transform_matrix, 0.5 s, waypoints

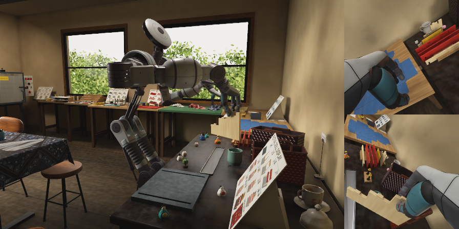R 691 -317 328, 9 7 -99, 63 77 11, 4, tips 22 45 153, 30 69 155, 6 69 154. L 481 560 262, 0 -1 -100, -100 -1 0, 40, tips 21 -28 153, 30 -89 155, 6 -88 154. Base. Camera 802 -1536 496, -34 93 -15, 94 34 1
right matrix: -0.775 0.626 0.086 0.691 0.632 0.772 0.073 -0.317 -0.021 0.111 -0.994 0.328; gripper: 0.004; thumb: 0.022 0.045 0.153; index: 0.030 0.069 0.155; middle: 0.006 0.069 0.154
left matrix: 0.006 -1.000 0.002 0.481 -1.000 -0.006 -0.010 0.560 0.010 -0.002 -1.000 0.262; gripper: 0.040; thumb: 0.021 -0.028 0.153; index: 0.030 -0.089 0.155; middle: 0.006 -0.088 0.154
base: 0.000 0.000 0.000

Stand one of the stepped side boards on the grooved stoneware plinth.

right matrix: -0.924 0.376 0.067 0.624 0.382 0.918 0.111 -0.505 -0.019 0.128 -0.992 0.276; gripper: 0.000; thumb: 0.023 0.059 0.147; index: 0.029 0.059 0.151; middle: 0.007 0.063 0.151
left matrix: 0.007 -1.000 0.000 0.481 -1.000 -0.007 -0.009 0.560 0.009 0.000 -1.000 0.262; thumb: 0.022 -0.028 0.153; index: 0.030 -0.088 0.154
